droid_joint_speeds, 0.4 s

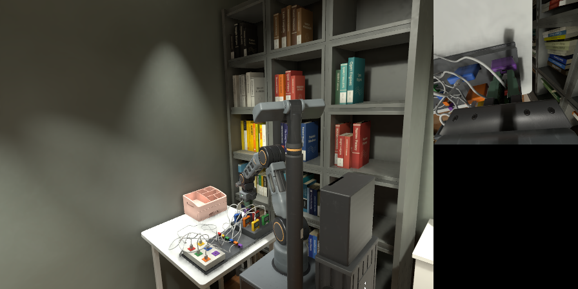R joints 25 20 108 -6 43 -20, 468 -204 130, 10 -13 -99, -1 -99 13, 10. Torso joints 400. Base. Camera -460 832 762, 74 -65 -18, -67 -74 -6

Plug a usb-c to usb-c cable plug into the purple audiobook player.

[-0.03, 0.02, 0.01, -0.10, -0.05, 0.10, 0.99, 0.000, 0.000, 0.000, 0.000]
